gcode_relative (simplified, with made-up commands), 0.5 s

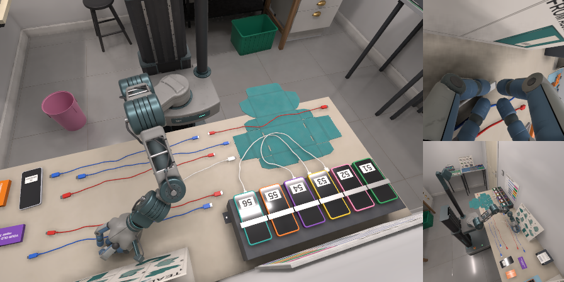R 614 -355 849, 12 -75 -65, -62 -56 54, 20, tips 0 -19 158, 20 0 157, 0 19 157, -19 0 157. Base. Camera 779 -64 1668, -47 17 -86, 29 96 2

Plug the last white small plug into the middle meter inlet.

G91 G1 X0.1 Y-0.2 Z-3.9 A0.0 B0.0 C0.0 S18.1
M100 (thumb) 0.0 2.3 -0.2
M100 (index) -2.7 0.0 -1.1
M100 (middle) 0.0 -2.7 -0.7
M100 (ring) 2.5 0.0 -0.8
